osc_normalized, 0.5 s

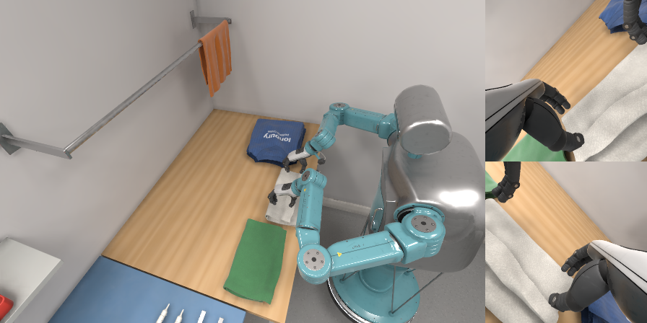R 505 -111 864, -1 -1 -100, 100 5 -1, 46, tips 15 17 124, 21 77 125, 4 79 125. L 517 89 866, -2 0 -100, -100 7 1, 50, tips 15 -15 124, 21 -80 126, 4 -80 125. Base. Camera 420 728 1730, 27 -67 -69, -94 -33 -6

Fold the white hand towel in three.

[0.070, 0.073, -0.152, -0.004, 0.017, -0.041, -0.08, 0.001, -0.020, 0.001, 0.000, 0.017, 0.000, 0.000, 0.010, 0.003, 0.098, -0.073, -0.150, 0.004, 0.022, 0.048, -0.07, 0.000, 0.017, 0.000, -0.001, -0.003, 0.000, 0.000, 0.000, 0.000, 0.000, 0.000, 0.000]
